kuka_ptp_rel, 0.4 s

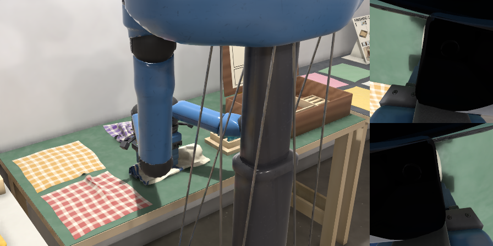R joints -27 3 96 0 -99 -63, 412 -45 819, 0 -1 -100, 100 0 0, 44. L joints -24 1 98 0 -99 -66, 412 68 819, 0 0 -100, -100 0 0, 40. Torso joints 727. Base. Camera -855 792 1678, 74 -53 -42, -59 -81 -1

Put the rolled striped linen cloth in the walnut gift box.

R: PTP_REL {A1 0.14, A2 -0.09, A3 0.08, A4 0.23, A5 0.23, A6 -0.11}
R: GRIP(36.2)
L: PTP_REL {A1 0.03, A2 0.03, A3 -0.05, A4 0.00, A5 0.05, A6 -0.02}
L: GRIP(31.8)
